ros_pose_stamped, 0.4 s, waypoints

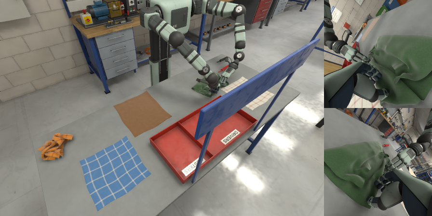R 543 -15 17, 0 -1 -100, -21 98 -1, 32, tips 13 17 104, 18 62 105, 4 62 105, -11 62 102. L 514 139 19, 5 0 -100, -8 100 -1, 32, tips 13 -17 104, 17 -62 105, 3 -62 105, -10 -62 102. Base. Camera 1059 -794 770, -57 39 -72, 58 82 -1
right_pose: {position: {x: 0.5432, y: -0.0155, z: 0.0173}, orientation: {x: -0.108, y: 0.994, z: -0.006, w: 0.002}}
right_gripper: {position: 0.0318}
right_thumb: {thumb_x: 0.0128, thumb_y: 0.0173, thumb_z: 0.1044}
right_index: {index_x: 0.0176, index_y: 0.0620, index_z: 0.1052}
right_middle: {middle_x: 0.0038, middle_y: 0.0615, middle_z: 0.1049}
right_ring: {ring_x: -0.0106, ring_y: 0.0616, ring_z: 0.1018}
left_pose: {position: {x: 0.5145, y: 0.1395, z: 0.0190}, orientation: {x: -0.039, y: 0.999, z: -0.003, w: 0.027}}
left_gripper: {position: 0.0319}
left_thumb: {thumb_x: 0.0128, thumb_y: -0.0174, thumb_z: 0.1043}
left_index: {index_x: 0.0173, index_y: -0.0617, index_z: 0.1053}
left_middle: {middle_x: 0.0033, middle_y: -0.0620, middle_z: 0.1053}
left_ring: {ring_x: -0.0104, ring_y: -0.0616, ring_z: 0.1025}
base: {forward: 0.0000, left: 0.0000, turn_left: 0.000}

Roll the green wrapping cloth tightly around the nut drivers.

right_pose: {position: {x: 0.5432, y: -0.0152, z: 0.0119}, orientation: {x: -0.108, y: 0.994, z: -0.005, w: 0.001}}
right_gripper: {position: 0.0319}
right_thumb: {thumb_x: 0.0128, thumb_y: 0.0171, thumb_z: 0.1044}
right_index: {index_x: 0.0176, index_y: 0.0620, index_z: 0.1051}
right_middle: {middle_x: 0.0031, middle_y: 0.0615, middle_z: 0.1050}
right_ring: {ring_x: -0.0106, ring_y: 0.0617, ring_z: 0.1018}
left_pose: {position: {x: 0.5145, y: 0.1390, z: 0.0138}, orientation: {x: -0.039, y: 0.999, z: -0.003, w: 0.027}}
left_gripper: {position: 0.0320}
left_thumb: {thumb_x: 0.0128, thumb_y: -0.0175, thumb_z: 0.1042}
left_middle: {middle_x: 0.0036, middle_y: -0.0618, middle_z: 0.1053}
left_ring: {ring_x: -0.0103, ring_y: -0.0609, ring_z: 0.1025}
